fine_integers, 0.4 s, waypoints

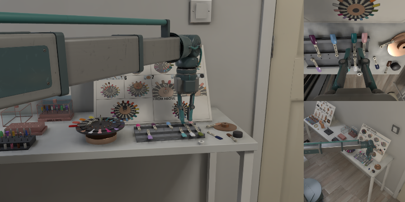R 692 -513 47, 0 0 -100, 5 -100 0, 13. Base. Camera -156 -327 323, 96 -9 -25, -9 -100 -1
69231,-51254,4724,-31403,-717,21,1336,0,0,0

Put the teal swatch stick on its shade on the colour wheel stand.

69298,-51319,2742,-31403,-706,21,1336,0,4,0
